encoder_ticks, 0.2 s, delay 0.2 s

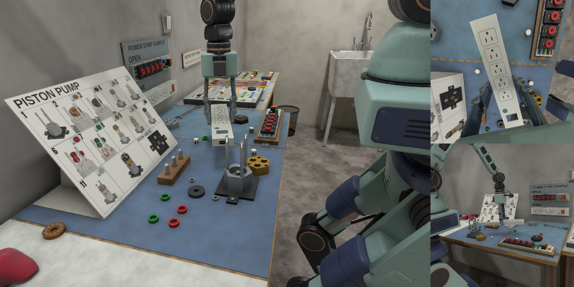R joints -3 35 -16 119 20 29 37, 443 -76 106, 0 0 -100, -91 -42 0, 53. Torso joints 362. Base. Camera 158 589 368, 37 -82 -44, -92 -40 -3
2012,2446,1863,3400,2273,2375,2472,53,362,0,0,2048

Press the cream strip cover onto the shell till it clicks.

2093,2427,1911,3412,2210,2369,2284,43,362,0,0,2048
